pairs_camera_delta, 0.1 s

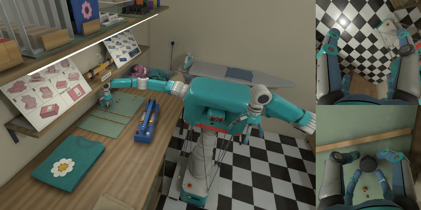R -423 3 1548, -10 79 61, -26 -61 75, 47, tips 0 -30 123, 30 0 123, 0 30 124, -30 0 123. L 420 131 891, -4 82 58, -95 -21 24, 126, tips 0 73 123, 73 0 123, 0 -73 123, -73 0 123. Base. Camera 1773, 4 -81 -58

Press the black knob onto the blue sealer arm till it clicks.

R: position x=+0 y=+0 z=+0 rotation rx=+0.1 ry=+0.0 rz=+0.1 grip=-9 thumb thumb_x=+0 thumb_y=+3 thumb_z=+0 index index_x=-5 index_y=+0 index_z=+0 middle middle_x=+0 middle_y=-5 middle_z=+0 ring ring_x=+5 ring_y=+0 ring_z=+0 | L: position x=+0 y=+0 z=+0 | base forward=+0 left=+0 turn_left=+0.0
